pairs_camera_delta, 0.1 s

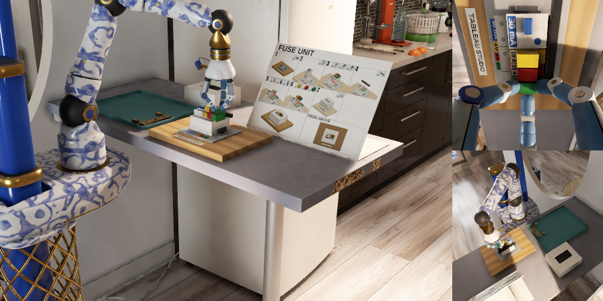R -17 -132 1679, 0 93 37, 95 -11 29, 15, tips 0 -20 146, 17 10 146, -6 4 141. Base. Camera 614, 1 -93 -37

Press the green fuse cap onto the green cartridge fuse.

position x=+0 y=+0 z=+0 grip=-15 thumb thumb_x=+0 thumb_y=+10 thumb_z=-4 index index_x=-8 index_y=-13 index_z=-6 middle middle_x=+0 middle_y=+0 middle_z=+0 | base forward=+0 left=+0 turn_left=+0.0
